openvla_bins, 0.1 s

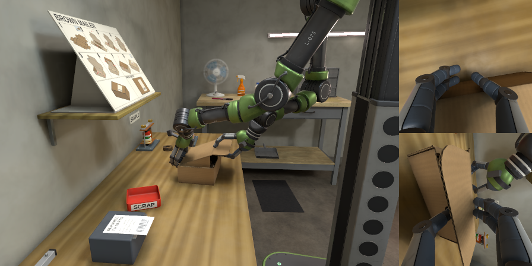R 86 70 1091, -88 34 32, -41 -90 -16, 26, tips 0 -21 146, 12 23 148, -12 21 147. L -96 126 1117, -30 86 42, 43 -27 86, 20, tips 0 19 145, 12 -18 147, -12 -18 146. Base. Camera 498, -1 -96 -28

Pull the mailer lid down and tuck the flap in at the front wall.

126 130 129 127 129 123 60 128 128 128 128 128 128 128 127 128 128 128 128 128 128 128 41 128 128 128 128 128 128 128 128 128 128 128 128
